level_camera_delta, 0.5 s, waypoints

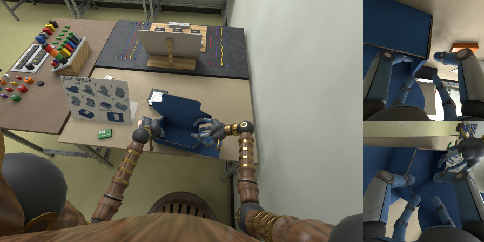R 96 922 453, -83 53 18, -21 -60 77, 66, tips 0 -41 177, 45 0 179, 0 45 179, -30 6 172. L -165 948 517, 9 77 63, -64 53 -55, 77, tips 0 47 179, 44 1 178, -1 -50 179, -47 0 179. Base. Camera 1020, 0 87 50, 100 0 0

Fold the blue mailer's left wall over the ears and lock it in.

R499507499498501501505t500495501i500500500m500500500r484494506 L498506501498500501485i502502501m501506500r500500500 B500500500
